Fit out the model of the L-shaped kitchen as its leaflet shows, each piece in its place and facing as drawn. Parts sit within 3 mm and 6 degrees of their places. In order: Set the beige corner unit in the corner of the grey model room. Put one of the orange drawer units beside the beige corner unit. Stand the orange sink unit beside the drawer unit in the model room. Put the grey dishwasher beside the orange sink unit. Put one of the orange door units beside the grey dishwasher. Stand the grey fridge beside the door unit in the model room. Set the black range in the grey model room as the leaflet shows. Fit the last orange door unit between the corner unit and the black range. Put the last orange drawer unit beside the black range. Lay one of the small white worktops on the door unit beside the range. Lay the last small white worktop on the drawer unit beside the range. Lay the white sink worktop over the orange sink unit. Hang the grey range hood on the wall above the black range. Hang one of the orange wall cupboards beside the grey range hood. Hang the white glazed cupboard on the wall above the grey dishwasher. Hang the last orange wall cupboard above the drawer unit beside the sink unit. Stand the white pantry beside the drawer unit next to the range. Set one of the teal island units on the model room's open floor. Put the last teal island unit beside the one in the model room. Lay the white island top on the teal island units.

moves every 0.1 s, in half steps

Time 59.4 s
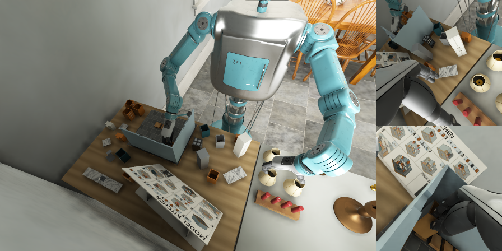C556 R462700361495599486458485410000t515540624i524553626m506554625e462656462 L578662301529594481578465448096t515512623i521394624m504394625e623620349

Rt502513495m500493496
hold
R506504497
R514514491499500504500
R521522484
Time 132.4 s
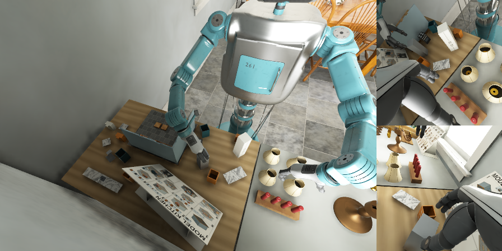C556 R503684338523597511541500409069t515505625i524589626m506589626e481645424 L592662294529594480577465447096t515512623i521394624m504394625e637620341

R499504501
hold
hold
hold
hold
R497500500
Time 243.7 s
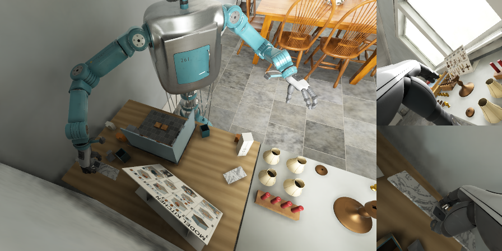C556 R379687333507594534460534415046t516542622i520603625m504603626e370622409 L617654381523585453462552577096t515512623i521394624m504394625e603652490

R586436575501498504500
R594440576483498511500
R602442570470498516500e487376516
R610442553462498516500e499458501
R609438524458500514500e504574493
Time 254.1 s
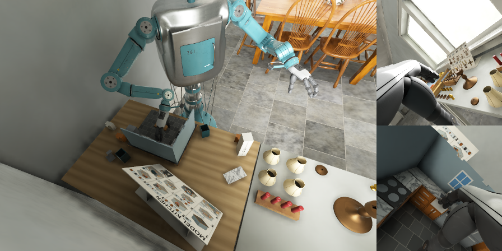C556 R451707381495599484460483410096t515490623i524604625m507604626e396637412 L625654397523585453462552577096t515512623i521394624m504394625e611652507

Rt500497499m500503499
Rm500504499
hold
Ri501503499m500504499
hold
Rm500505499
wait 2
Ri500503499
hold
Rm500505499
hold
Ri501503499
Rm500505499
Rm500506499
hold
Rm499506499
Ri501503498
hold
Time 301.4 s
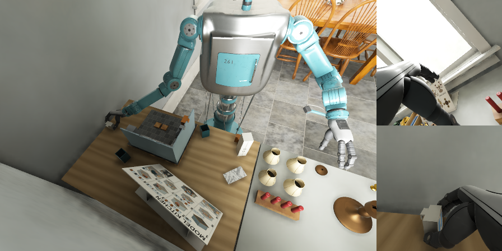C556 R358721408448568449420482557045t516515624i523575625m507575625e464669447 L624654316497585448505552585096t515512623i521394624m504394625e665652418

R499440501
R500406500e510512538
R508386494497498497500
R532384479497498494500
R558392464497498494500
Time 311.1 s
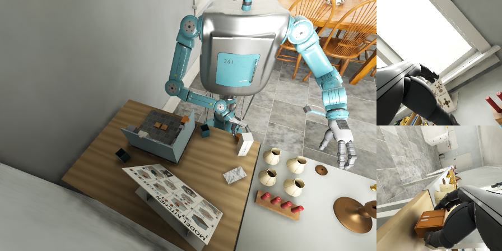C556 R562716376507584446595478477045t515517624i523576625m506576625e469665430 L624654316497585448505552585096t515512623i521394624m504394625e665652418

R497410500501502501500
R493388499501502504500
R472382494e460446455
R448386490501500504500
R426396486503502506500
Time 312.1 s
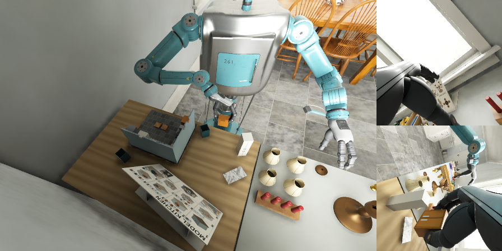C556 R528664370499586448596486475044t515517624i523576625m506576625e439631422 L624654316497585448505552585096t515512623i521394624m504394625e665652418

R390436478503504506500
R384448478
R377468476501502504500
R374488473503502506500
R375512475504502504500
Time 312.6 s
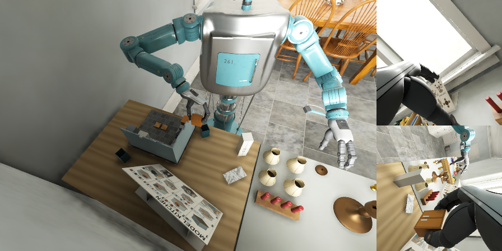C556 R496655364494587450596490472044t515517624i523576625m506576625e424613441 L624654316497585448505552585096t515512623i521394624m504394625e665652418

R378530478504502504500
R383548479503502506500
R385558479501502507500
R388564479
R392566481501502504500
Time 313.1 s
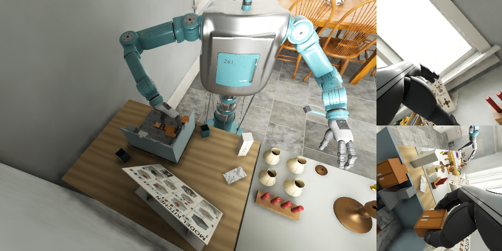C556 R465669359490587452595494470044t515517624i523576625m506576625e422612451 L624654316497585448505552585096t515512623i521394624m504394625e665652418

R408566482e503512494
R431560485501500504500t500513498i500494500m500495499
R462536493
R489512500
R500500500
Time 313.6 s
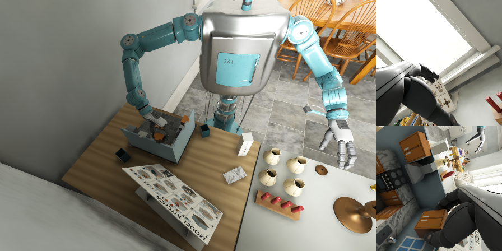C556 R452679357488588453595496470044t515517624i524576626m507576625e422615450 L624654316497585448505552585096t515512623i521394624m504394625e665652418

hold
hold
R500502494501506507500
R500504489503510511500
R500504486503508508500
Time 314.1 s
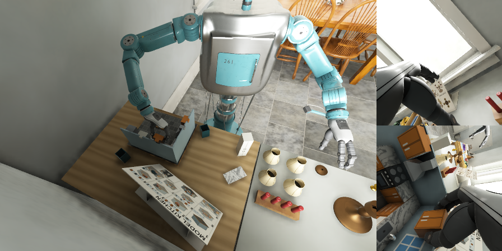C556 R452679355482587455594502466044t515517624i524576626m507576625e423615449 L624654316497585448505552585096t515512623i521394624m504394625e665652418

R497506489501506504500
R497512494
R499516499
R499516499
R500512497
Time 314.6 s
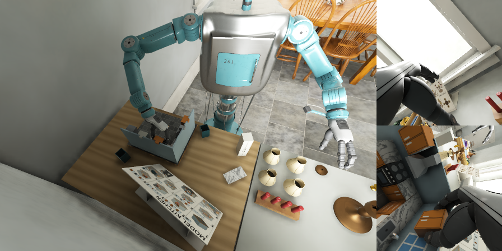C556 R452683354480587456593503464044t515517624i524576626m507576625e423616447 L624654316497585448505552585096t515512623i521394624m504394625e665652418

R501506499
R503502497
R504502496
R506502497499500496500
R503504497494500486500
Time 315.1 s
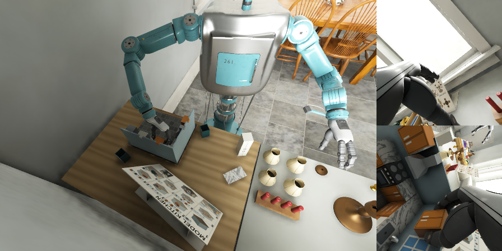C556 R453684354482587455593500464044t515517624i524575626m507576625e423617447 L624654316497585448505552585096t515512623i521394624m504394625e665652418

R501506499490500479500
R499506499490500482500
R497506500494500489500
hold
R497502500
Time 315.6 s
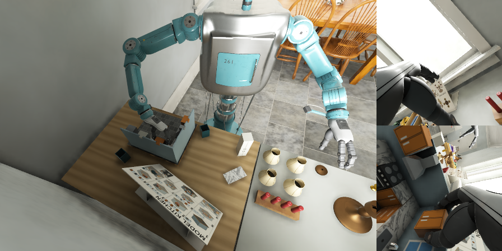C556 R453685353492586450593488465044t515517624i524576626m507576625e423619449 L624654316497585448505552585096t515512623i521394624m504394625e665652418

Rt502513498m499495499
hold
hold
hold
hold
Li501500500m501500500
Li502500500
Li502500500m502500500
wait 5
R499500499t502510499i500495499m500496499 L482498510503508500500t500498501i501506501m500503500
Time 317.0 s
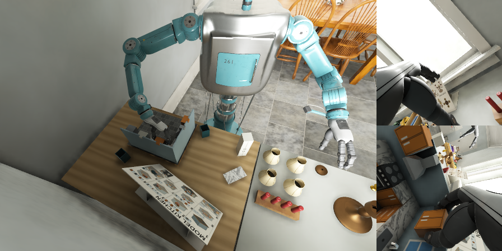C556 R453685354492586450593488465044t515517624i524576626m506576625e423619449 L623654316496585448506552585096t515512623i523395624m506394625e665652418

Rt501503500i500498500m500499500 L463498523507518499500t500492501i501511501m500508500
R500498500t500499500i500501500m500501500 L441508534513534499500t500488501i500514501m500512500
R501494501t500499500i500501500m500501500 L427518543517546497500t500487501i500510500m500512500
R504476507t500498500i500502500m500502500 L420524547520554494500i500504500m500505500
R507454513501506496500t500498500i500502500m500503500 L420526547520558491500i500502500m500505500
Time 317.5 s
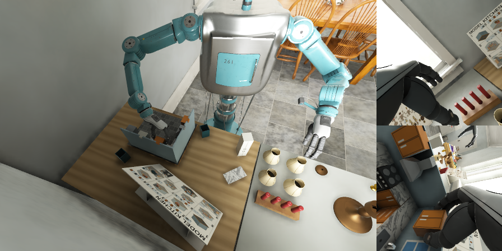C556 R453681354492586450592488464048t515515624i524578626m507578625e423618450 L605658327484592464540539583073t515497626i524410626m506407625e670646416

R506430511504526487500t500496500i500505500m500505500 L424526545520560489500i500500499m500501500
R504416507507544479500m500503500 L427524543520560489500t500497501i500506500m500508500
R503418503506552475500 L429524540518556487500t500500499i500501500m500502500
R501428501504552473500 L429522537514554486500t500495500i500503501m500502500
R500434500501550473500 L429522537511552486500t500505499i500498500m500499500
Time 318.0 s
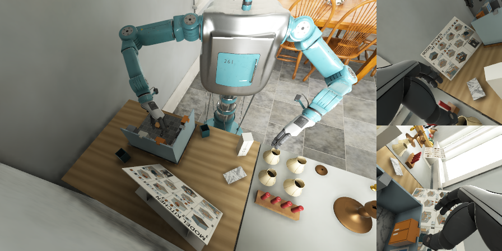C556 R454661356491590457567474430056t515511624i524582626m507582625e421609458 L586665339483598488581521556067t515494625i524413626m506412625e666641405

R500438497499550473500 L431522538510550484500t500500499
R496438490496552473500 L427526543510552482500t500501500
R489438483494556472500 L417530547508554480500
R480450469489558472500 L417536547506550483500
R470474453484560473500 L429540540503540486500
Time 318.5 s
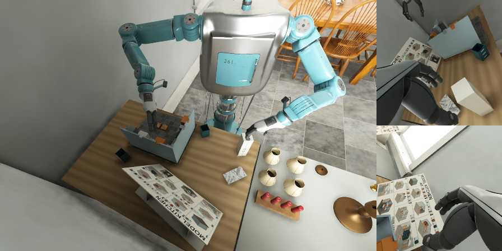C556 R451646351491589456517458411056t515511624i524582626m507582625e420607461 L566673352497600500599503513069t515496625i524411625m506412625e650644392

R470508451483560475500e504520459 L453536527501526490500
R479548462483558477500e508536455 L479520513
R490558479483546483500e508540466 L496506504500502500500
R497536494490524490500
R499510499 L500498500
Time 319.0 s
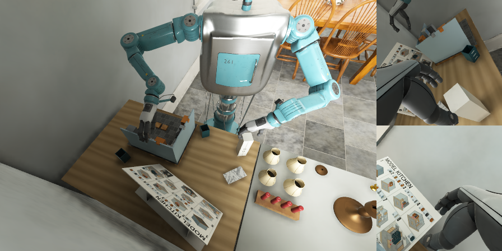C556 R447654344487585449477448418056t515511624i524582626m507582625e422614452 L562677354500600500600500505069t515496625i524411625m506412625e644646390

hold
hold
L501526499t500497500i500505500m500505500
L501550499
L501550501501500501500t500497500i500505500m500505500
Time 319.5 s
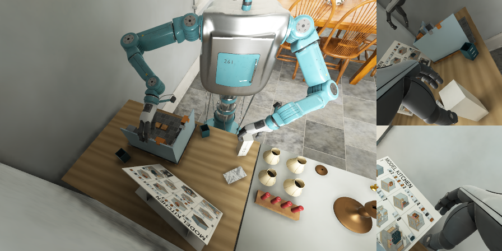C556 R447655344487585450478448418056t515511624i524582626m507582625e422615452 L562684354500600500600500505063t516493625i524416625m506416625e644648391

L501536501t500497500i500505500m500505500
L500520500t500497500i500505500m500505500
Lt500497500i500505500m500505500
Lt499497500i500505500m500505500
Lt499496500i500505500m500505500
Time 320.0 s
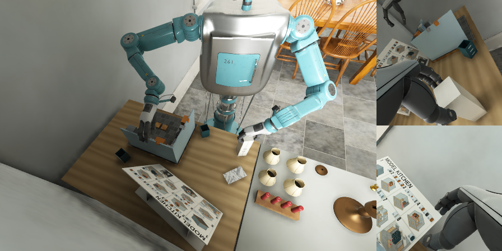C556 R447655344487585450478448418056t515511624i524582626m507582625e422614452 L562687354499600501600500505051t515489625i524423625m506423625e644650393

Lt500496500i500505500m500505500
Lt500496500i500505500m500505500
Lt500495500i500505500m500505500
Lt500497500i500501500m500501500
Lt501489498i499503499m500504498
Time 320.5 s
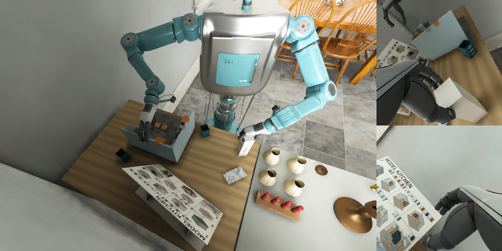C556 R447655344487585450478448418056t515511624i524582626m507582625e422614452 L562687354499600501600501505045t515487625i524427626m506427626e644650393

Lt501482497i499507498m500507497
Lt501481497i499509498m500508497
Lt501480497i499511498m500510497
L500496500
L503474500
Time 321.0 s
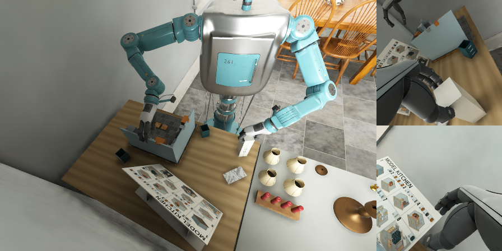C556 R447655344487585450478448418056t515511624i524582626m507582625e422614452 L562686354500600501600500505043t515485624i524428625m506428625e644649393

L510446499
L523424500
L534410500
L542404500
L544402498
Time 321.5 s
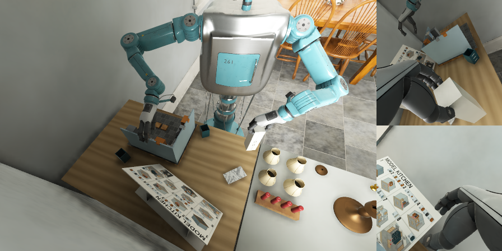C556 R447655344487585450478448418056t515511624i524582626m507582625e422614452 L570664354499600500600501505043t515485624i524428625m506428625e649641390

L544404498501500499500
L544404498
L545406500
L542412500
L525446500
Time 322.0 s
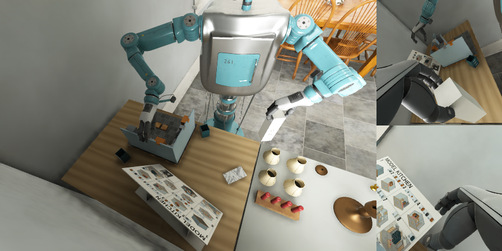C556 R447655344487585450478448418056t515511624i524582626m507582625e422614452 L581640354500600500600500506043t515486624i524428625m506428625e655629386

L508480500
hold
hold
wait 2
B500500498
B500502492
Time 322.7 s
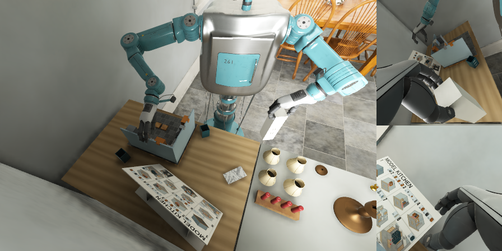C556 R446655344487585450477448418056t515511624i524582626m507582625e422614452 L581639354500600501600500505043t515485624i524428625m506428625e655628386

B499504483
B498507473
L500500500 B498509465
B498510457
B498512450
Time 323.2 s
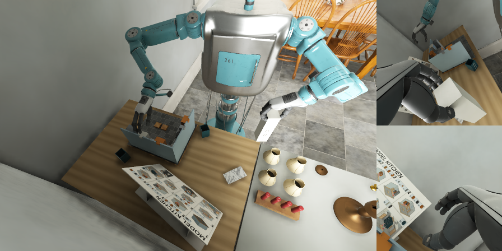C556 R437655358481585451468448421056t515511624i524582626m507582625e425614467 L573639352500600501600500494043t515486624i524428625m506428625e650628375

B498514443
B498515437
B497516432
B497517428
B497518425
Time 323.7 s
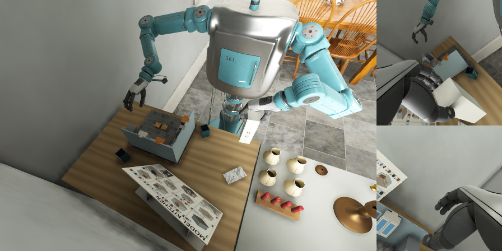C556 R423655391470585457449448431056t515511624i524582626m507582625e439614500 L552639351500600501595500469043t515485624i524428625m506428625e633628354

B497519423
B497519422
B497519421
B497518422
B498518425
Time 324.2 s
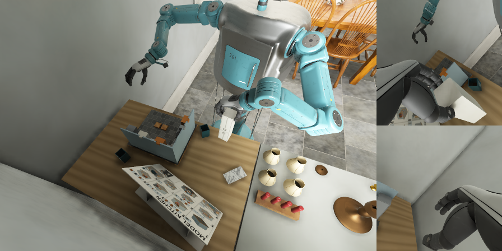C556 R417655429459585467432448448056t515511624i524582626m507582625e466614533 L531639356501600501583500444043t515485624i524428625m506428625e606628336

B498518428
B497517432
B497515437
B498513443
B498512449
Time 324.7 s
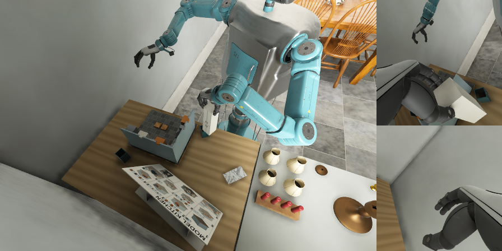C556 R423654470452585480420448469056t515511624i524582626m507582625e495614554 L511639367501600500564500423043t515485624i524428625m506428625e580628327

B498510456
B498508464
B499507473
B499505482
B499502490
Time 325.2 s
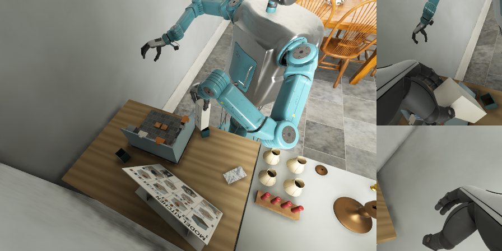C556 R429655487450585487417448480056t515511624i524582626m507582625e511614561 L503639374501600500553500415043t515485624i524428625m506428625e567628325

hold
hold
L500500500
hold
hold
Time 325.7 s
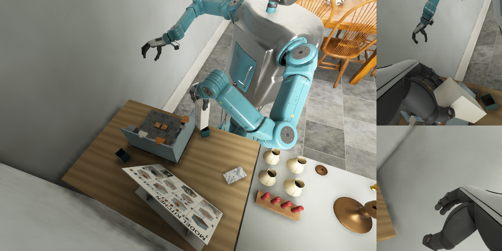C556 R430655488450585487417448480056t515511624i524582626m507582625e512614561 L503639374501600500553500415043t515485624i524428625m506428625e567628325

hold
L500470500
L496442504
L475430531
L449438562
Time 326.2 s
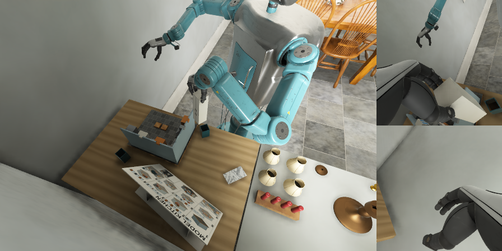C556 R430654488450585487417448480056t515511624i524582626m507582625e512614561 L499628378501600501553500415043t515486624i524428625m506428625e560624326

L430460585
L420484598500502500500
L417500603500514500500
L421516599501530501500
L441552582501548501500
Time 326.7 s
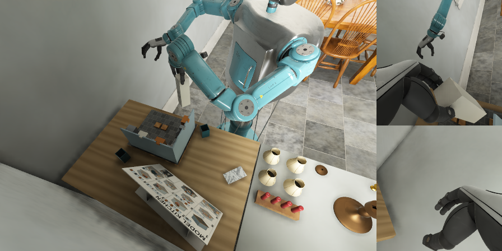C556 R430655488450585487417448480056t515511624i524582626m507582625e512615561 L479627404502600500539500408043t515486624i524428625m506428625e537617346

L465590558501560501500
L494614525501566501500
L518622501501568501500e501538518
L528624489500568500500e506532508
L528622486500564500500e504532516
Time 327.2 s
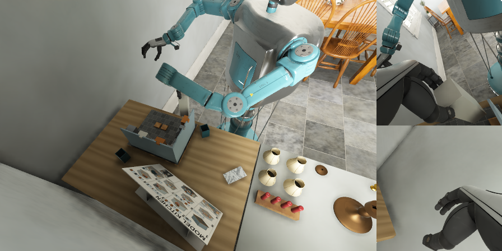C556 R430655488450585487417448480056t515511624i524582626m507582625e512614561 L481658408502600500479500402043t515486624i524428625m506428625e533625357

L524614490500552500500e506536520
L518594493500536500500
L511556494500518500500
L503518497499506501500
hold
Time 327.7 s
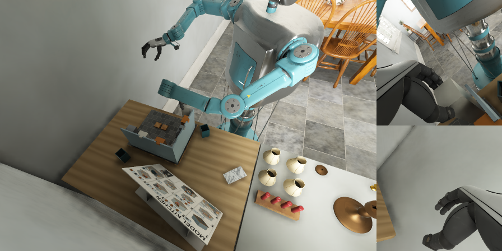C556 R430655488450585487417448480056t515511624i524582626m507582625e512615561 L484674406502600499457500409043t515486624i524428625m506428625e534632361

hold
hold
hold
L500504492497498500500
L499512482494498500500
L494522472496498499500
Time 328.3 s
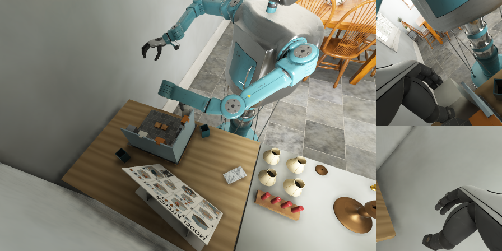C556 R430655488450585487417448480056t515511624i524582626m507582625e512615561 L484676403502600497458498409043t515486624i524428625m506428625e534632360

L494526466
L499522473
L501512484
L501504493
L500502497
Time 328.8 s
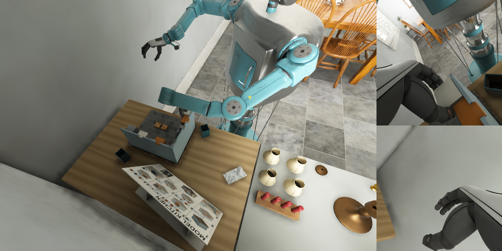C556 R430655488450585487417448480056t515511624i524582626m507582625e512615561 L483680398502600496459498409043t515486624i524428625m506428625e535632359

L500504500
L500508500
L500512500
L499512501
hold
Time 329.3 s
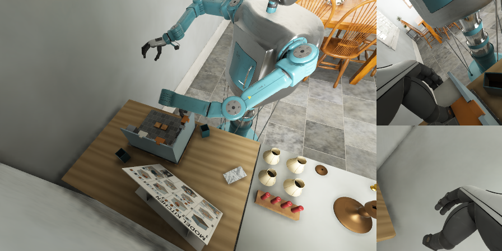C556 R430655488450585487417448480056t515511624i524582626m507582625e512615561 L483683399503600497459498409043t515486624i524428625m506428625e535633359

L500502500
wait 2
Lt500490499i500505499m500505499
L500498500t501500500i500501500m500501500
L500496500t500501500i500499500m500499500
L500492500t500501500i500498500m500498500
L500472500500498500500t500501500i500497500m500497500
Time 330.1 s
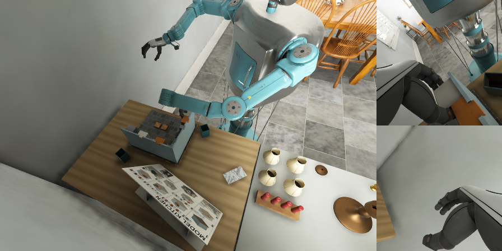C556 R430655488450585487417448480056t515511624i524582626m507582625e512615561 L483682399503600496459498409047t515488625i524426625m506426625e535633359

L500450494501492499500t500502500i500497500m500497500
L501442473507470499500t500504500i500493500m500493500
L504448448513448499500t500502500i500493500m500493500
L505462426516438499500t500499500i500495500e563510416
L507474419516436499500
